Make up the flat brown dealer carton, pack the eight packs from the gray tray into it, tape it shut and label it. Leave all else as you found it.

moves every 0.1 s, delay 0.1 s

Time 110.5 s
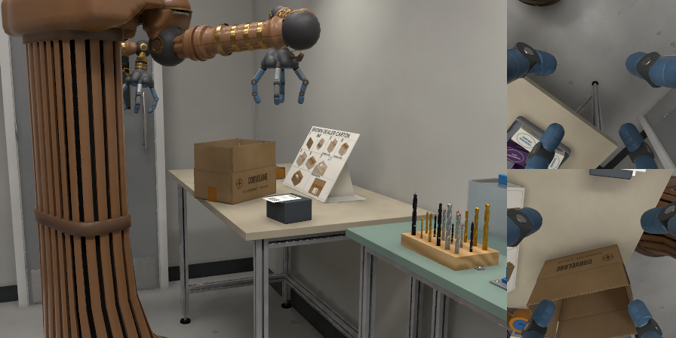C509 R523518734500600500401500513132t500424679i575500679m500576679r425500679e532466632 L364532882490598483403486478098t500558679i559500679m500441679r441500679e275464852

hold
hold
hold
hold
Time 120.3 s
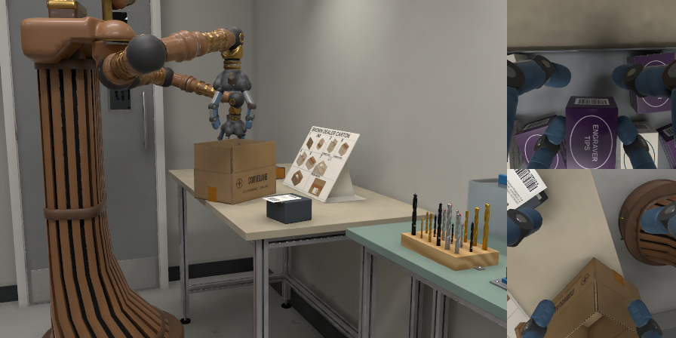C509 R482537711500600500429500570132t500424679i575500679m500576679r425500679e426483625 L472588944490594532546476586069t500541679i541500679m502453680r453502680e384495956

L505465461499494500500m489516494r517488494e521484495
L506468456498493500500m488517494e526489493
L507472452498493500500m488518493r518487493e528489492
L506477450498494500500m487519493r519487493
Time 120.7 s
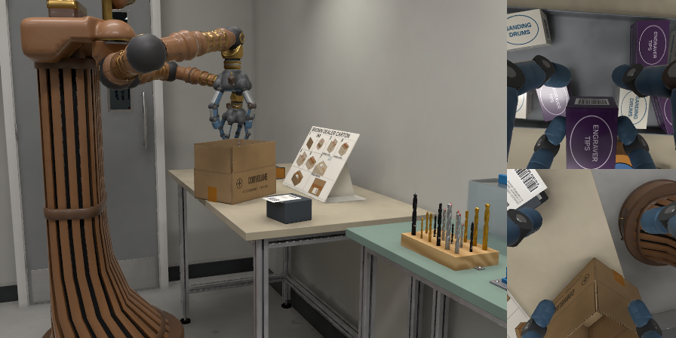C509 R482537711500600500429500570132t500424679i575500679m500576679r425500679e426483625 L474574926489595530537476590068t500541679i541500679m502454680r453502680e390488954

L506477449498494500500r520487493
L506477449498493500500m487520492r521486492e534491487
L507478449499493500500m486521492e538474482
L507479448499493500500m486522492r522485492e539473479
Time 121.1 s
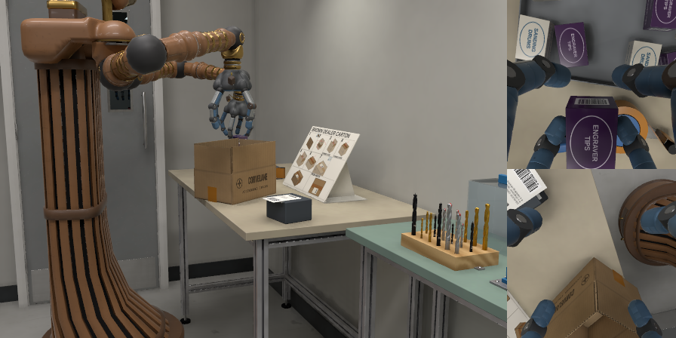C509 R482537711500600500429500570132t500424679i575500679m500576679r425500679e426484625 L477564904487595527528477593068t500541679i541500679m502454679r454502680e403484950

L506479448498493500500m485522491r523485491e535483480
L506478449498494500500m485523491r524485491
L507478450498494500500m484524491r525484490
L507478449498493500500m484524490e535493476
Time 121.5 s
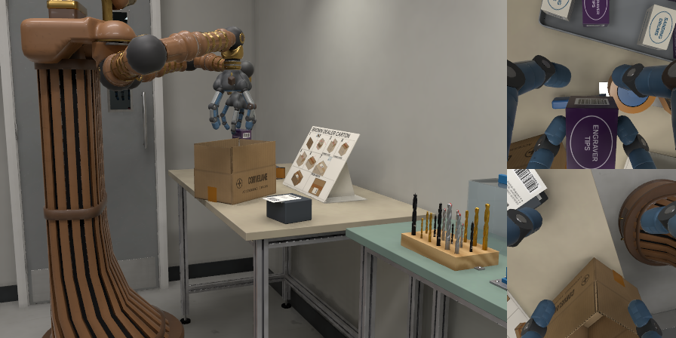C509 R482537710500600500429500570132t500424679i575500679m500576679r425500679e426484625 L481555881485596525519478596068t500541679i541500679m502454679r454502680e418475941

L506479449498493500500m484525490r526484489e534491474
L506480449499493500500m483526490r527483489e534492472
L506483449499493499500m483527489r527483488e533494470
L507486449499494499500r528482488e532495469
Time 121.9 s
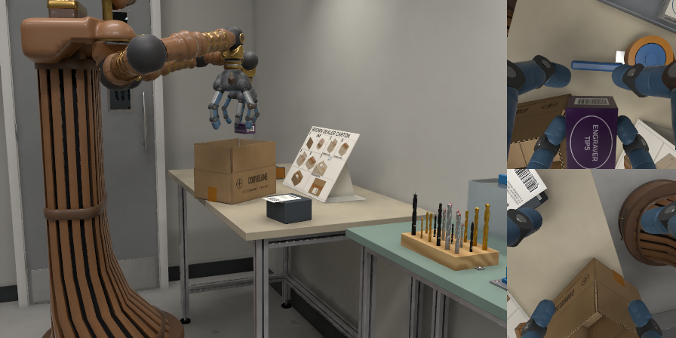C509 R482537710500600500429500570132t500424679i575500679m500576679r425500679e426483625 L484546859483596522508479597068t500541679i541500679m502454680r454502680e433471929

L507489448498494500500m482528489e532498467
L506492447498494500500m482529488r529482487e532500464
L506496447499494500500m481529488r529481487e530502464
L507499448499494499500m481530487r530481486e529503461
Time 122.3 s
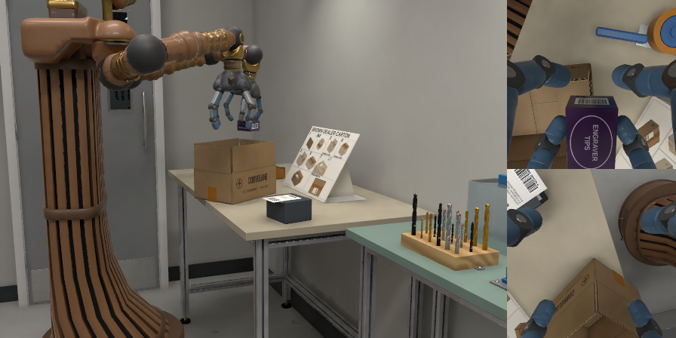C509 R482537710500600500429500570132t500424679i575500679m500576679r425500679e426483625 L487542835481596519499480598068t500541679i541500679m502454680r454502680e447469914

L506505451498495499500r531480486e526506463
L505512457498496500500m480531486e523510466
L503522465499497500500m480532486r532480485e519515472
L502532474m479532485e515521479
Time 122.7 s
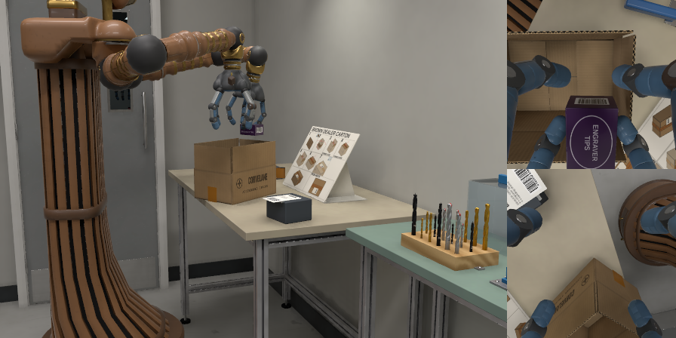C509 R482537710500600500429500570132t500424679i575500679m500576679r425500679e426483625 L490546813479596517492481598068t500541679i541500679m502454680r454502680e459470898

L501541484m479533485r533479484e512526485
L500548492r534479484e508530493
L499552498m478534484r534478483e506529495
L499554500r535478483e504530497
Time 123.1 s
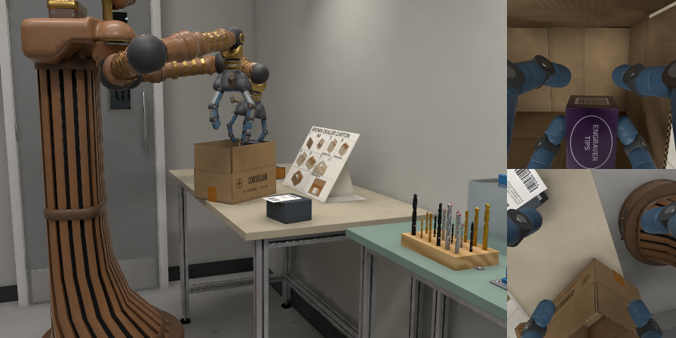C509 R482537710500600500429500570132t500424679i575500679m500576679r425500679e426483625 L491565807479596517491481598067t500541679i541500679m502455680r455502680e464481890

L499553501m478535483e503533498
L499551501m477535483r536477482e503531497
L498547501m477536482e501533497
L498543501r537477481e499536499
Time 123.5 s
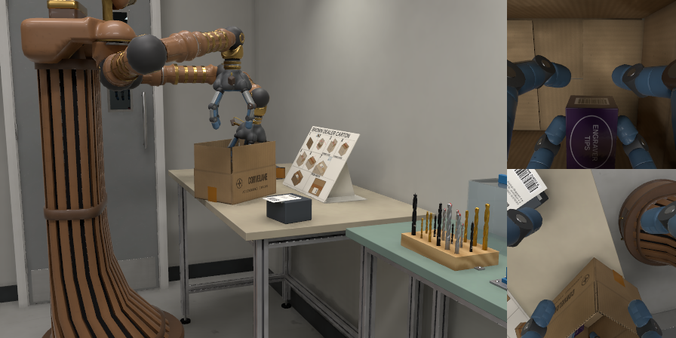C509 R482537710500600500429500570132t500424679i575500679m500576679r425500679e426483625 L491589807479596517491481598067t500541679i541500679m502455680r455502680e466494888

L499536501t500506500i507500500m476531483r531476483e499526498
L499529501t500512500i512500500m475525485r525475484
L499518500t500512500i512500500m475522485r522475485
Lm475521486r521475486
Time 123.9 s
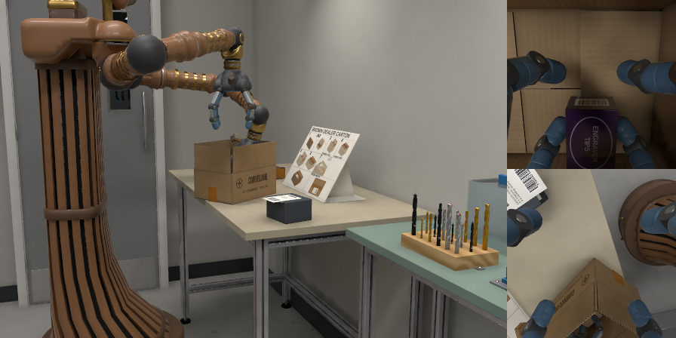C509 R482537710500600500429500570132t500424679i575500679m500576679r425500679e426483625 L491604807479596516491481598078t500550679i549500679m501453679r453501678e466506887

L499500501m477521487r522477487
Lr522478488
Lm480523489r523480489
Lm481523489r523481489
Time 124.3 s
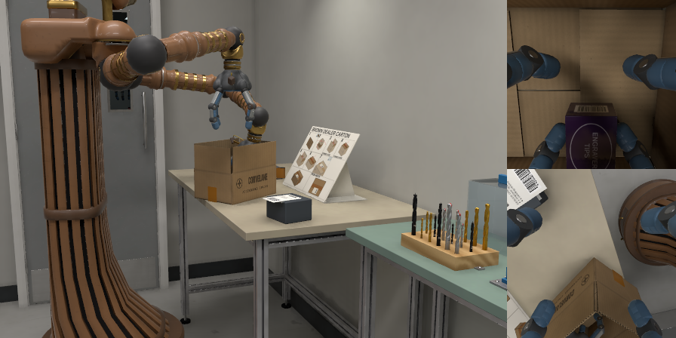C509 R482537710500600500429500570132t500424679i575500679m500576679r425500679e426483625 L491605807479596516491481598088t500555679i555500679m496448677r448496677e466507887

Lm482523490r523482490
L499499501m483523491r522483491
hold
Lm484523492r521484492
Lm485522492r520485492
Lr520485493
L498496501t500503500i503500500m486519494r516486494
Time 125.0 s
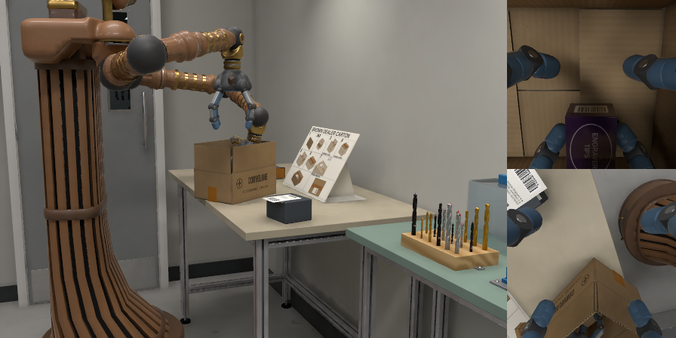C509 R482537710500600500429500570132t500424679i575500679m500576679r425500679e426483625 L491605807479596516491481598089t500555679i555500679m496447677r448496677e466507887

L498480501t500504500i504500500m487517494r514486495
L499462501m487516495r513487495
L499452502m488515495r512488496e500472505
L498448501m489514496r512489496e500469504
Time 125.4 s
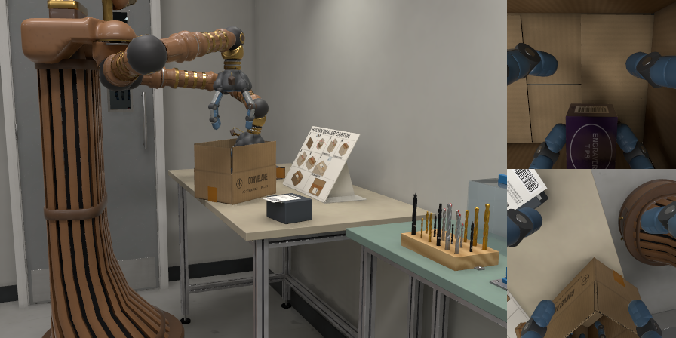C509 R482537710500600500429500570132t500424679i575500679m500576679r425500679e426483625 L491594807480597516491482598093t500559679i558500679m495446678r447495678e465503889

L499445500m490513496r511489497e499471503
L499445501m490512496r511490497e499472501
L499445503500499500500m491511497r510491497e498471501
L497447505m492511497r509492497e496474504
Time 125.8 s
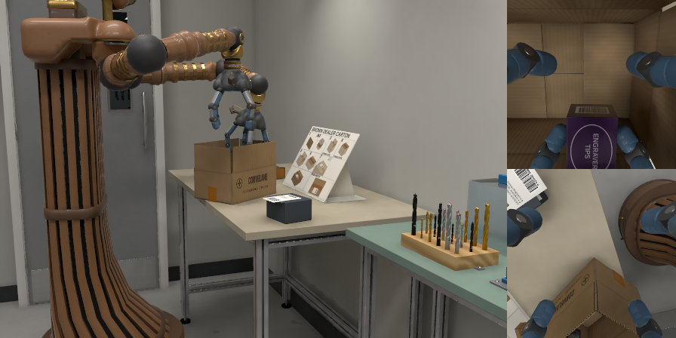C509 R482537710500600500429500570132t500424679i575500679m500576679r425500679e426483625 L491570807480597516491482598093t500559679i558500679m495446678r445495678e465489891

L493452511500497500500m493510497e493476509
L490459519499495501500m493509497r508493497e488479518
L485469529499492501500m494508498r508494498e483484527
L481478536499490500500m495507498r507495498e478489534
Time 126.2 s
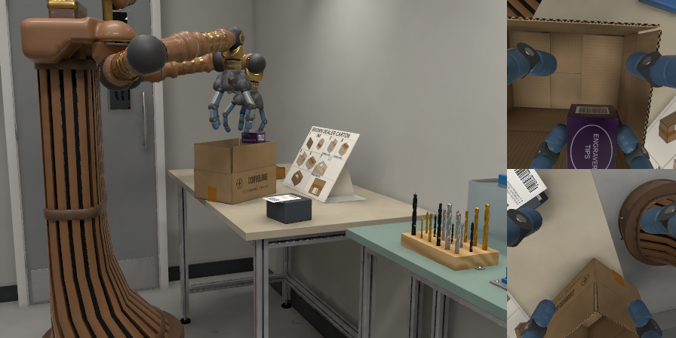C509 R482537710500600500429500570132t500424679i575500679m500576679r425500679e426483625 L488551813480597514485483597093t500559679i558500679m495446678r444495678e461477897

L478488543499489500500m496506498e472494541
L475495548500488500500m496505499r506496499e467498544
L475499550500487500500m497505499r506497499e463501545
L474501551499488501500m498504499r505498499e459502544
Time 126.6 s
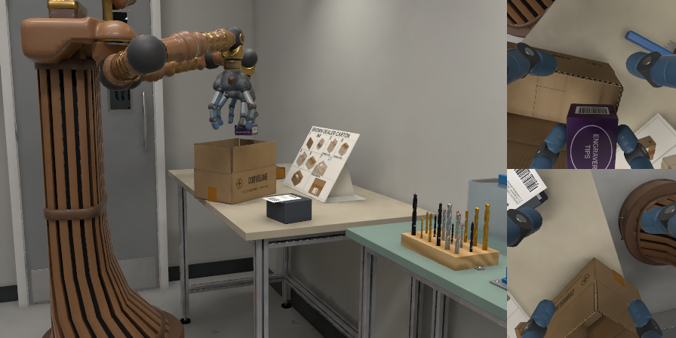C509 R482537710500600500429500570132t500424679i575500679m500576679r425500679e426484625 L478546832479597510468484593094t500559679i558500679m495445678r444495678e448473915

L474502551499488501500m499503499r505499499e456501541
L474502550500487501500m500503499r504499499e454501538
L474503550500487501500m500502499r503500499e452503535
L475506549500488501500m501501500r502501500e451505532
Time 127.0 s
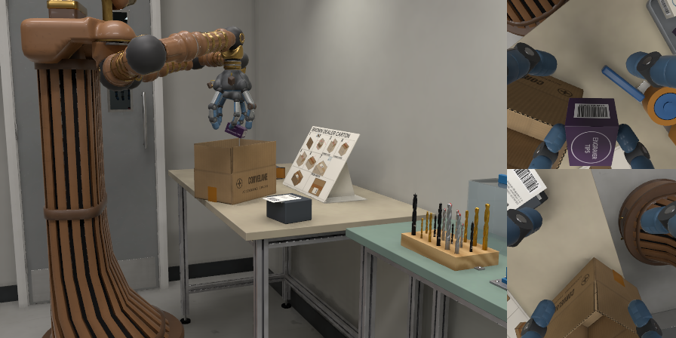C509 R482537710500600500429500570132t500424679i575500679m500576679r425500679e425484625 L467547854477597504450484585094t500559679i558500679m497445678r445496678e427473935

L475510548500488501500m501500500r501502500e450508529
L475514548500488502500m501499500r500502500e451510525
L476517547500488502500m502498500r499502500e451512522
L476519546500488501500m502497501r497502501e451512518
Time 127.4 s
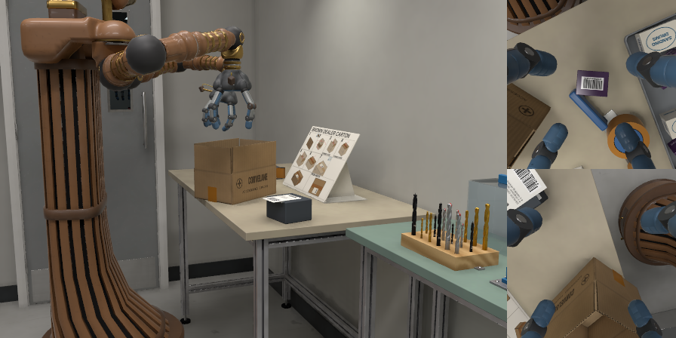C509 R482537710500600500429500570132t500424679i575500679m500576679r425500679e425484625 L457553875475597499436484575095t500559679i558500679m498445678r445498678e404477948

L476520546500488501500m502497501r496501501e452511514
L476521546500488502500e454511511
L476521545501487502500e456510508
L476520545501487502500e456509506
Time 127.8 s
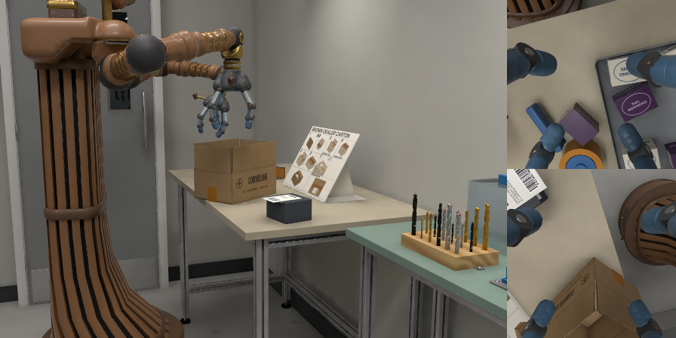C509 R482537711500600500429500570132t500424679i575500679m500576679r425500679e426484625 L447562895473596493423483561097t500559679i558500679m500442679r442499679e380482956

L477521545501488502500e459511504
L477522544501488502500e465510501
L478525542501488502500e469511500
L480528539501488502500e475513499
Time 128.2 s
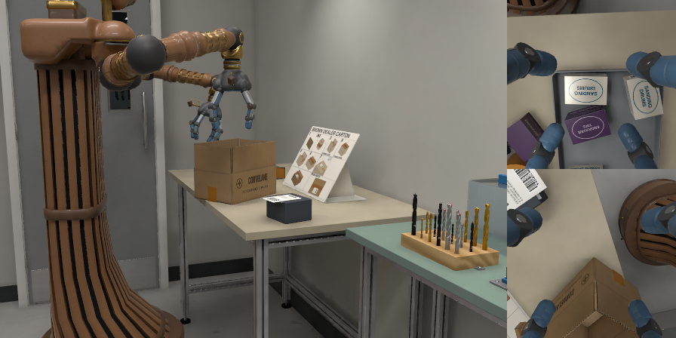C509 R482537711500600500429500570132t500424679i575500679m500576679r425500679e426484625 L437572915472595488413481545098t500559679i558500679m500442679r442499679e361487958

L483531534501489502500e482516499
L485533528501490503500e486518500
L488530522501491502500e493515499
L491526515501493501500e494514499
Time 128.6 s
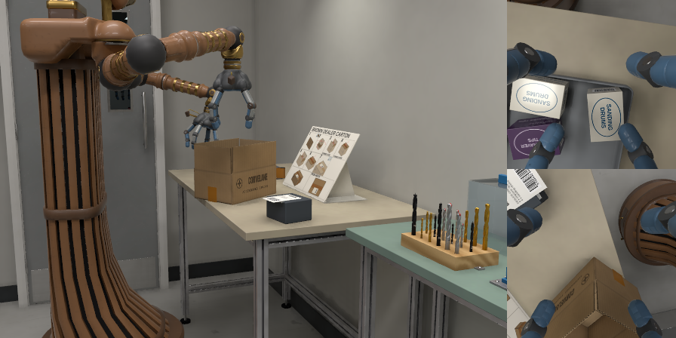C509 R482537711500600500429500570132t500424679i575500679m500576679r425500679e426484625 L429586929471594483408477530098t500559679i558500679m500442679r442499679e350494957

L495514508e498507500
L498503501501499500500
hold
hold
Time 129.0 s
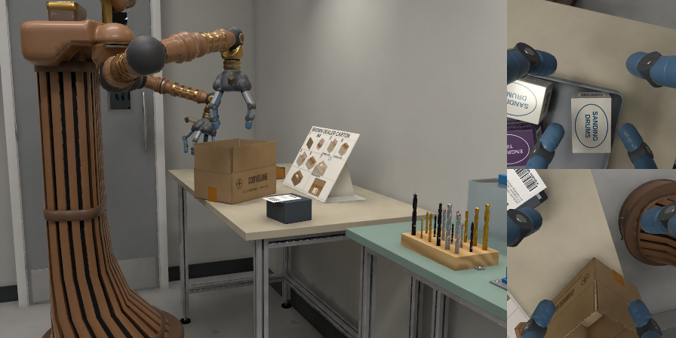C509 R482537711500600500429500570132t500424679i575500679m500576679r425500679e426485625 L428592933471594482406476525098t500559679i558500679m500442679r442499679e348498957

L499500499
hold
L499500499
L499500498
hold
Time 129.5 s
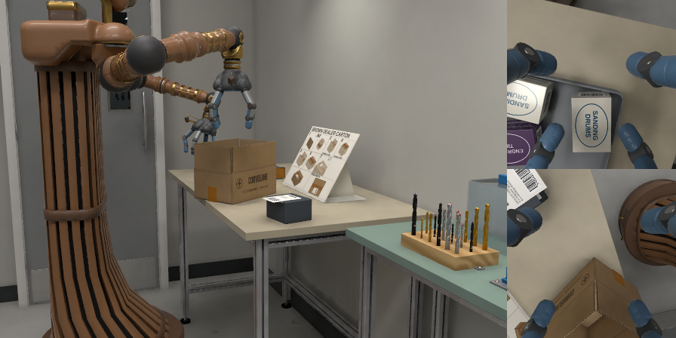C509 R482537711500600500429500570132t500424679i575500679m500576679r425500679e426484625 L428592932471594482406476525098t500559679i558500679m500442679r442499679e348497957

hold
hold
L499514500
L499528500500499500500t500497500i497500500m500503500r503501500
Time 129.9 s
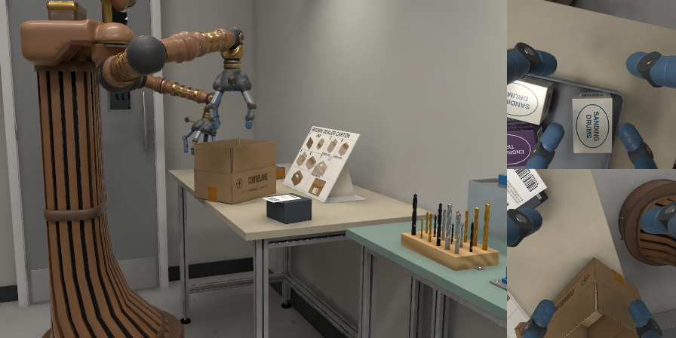C509 R482537711500600500429500570132t500424679i575500679m500576679r425500679e426484625 L428592932471594482406476525098t500559679i558500679m500442679r442499679e348497957

L500531500t500492500i491500500m500509500r509501500
L500525500t500488500i487500500m500512500r513500500
L499514499t500488500i487500500m500512500r513500500
Lt500501500i499500499m500501499r502499499
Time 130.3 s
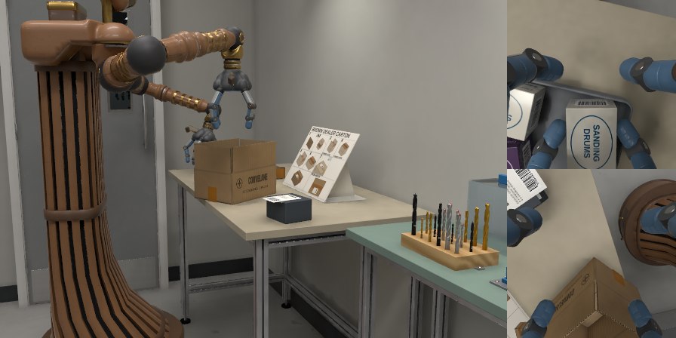C509 R482537711500600500429500570132t500424679i575500679m500576679r425500679e426484625 L428605932471594481406476525079t500549679i548500679m501450679r450501679e350506957

Lt500501499i497500498m498505498r505498498
Lt500497498i493500497m498510496r510498496
Lt500492497i489500496m498514495r514498495
hold
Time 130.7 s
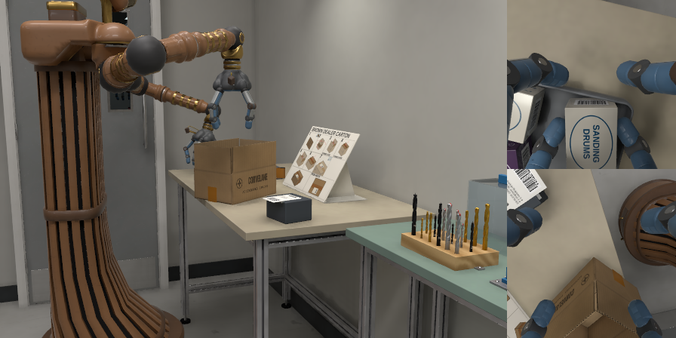C509 R482537711500600500429500570132t500424679i575500679m500576679r425500679e426484625 L428605932471594482406476525073t500545677i542500677m503453678r453503678e350506957

hold
hold
hold
hold
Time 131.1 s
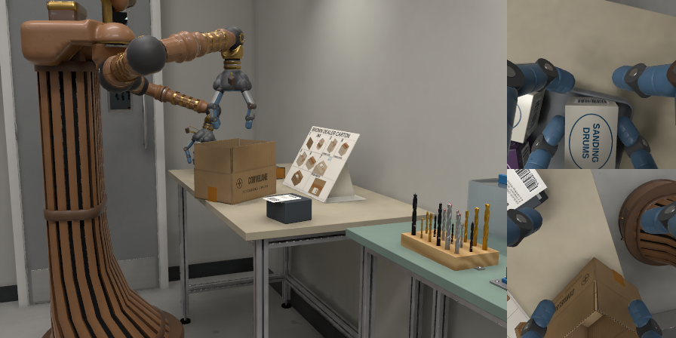C509 R482537711500600500429500570132t500424679i575500679m500576679r425500679e426484625 L428605932471594482406476525067t500541676i536500674m505455677r454503677e350506957

hold
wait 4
L499481497500501500500e503488501
L500464494500502500500e500476502
L503457487500504499500e502473502
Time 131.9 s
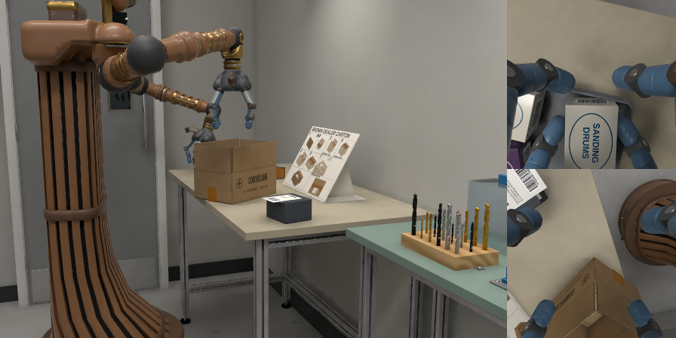C509 R482537711500600500429500570132t500424679i575500679m500576679r425500679e426484625 L428602932471594482406476526067t500541676i536500674m505455677r454504677e350504957

L505457479500506498500
L508458472500508498500
L510463465499510498500
L513467459499512498500e526483501
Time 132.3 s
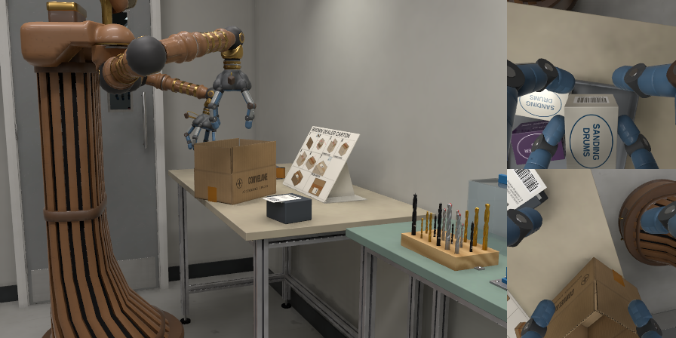C509 R482537711500600500429500570132t500424679i575500679m500576679r425500679e426485625 L430584924472595485408478533066t500541676i536500674m505455677r456505677e351493957

L513471456499512498500
L513474454499512498500
L513476452499512498500
L514477451500512499500e546489497
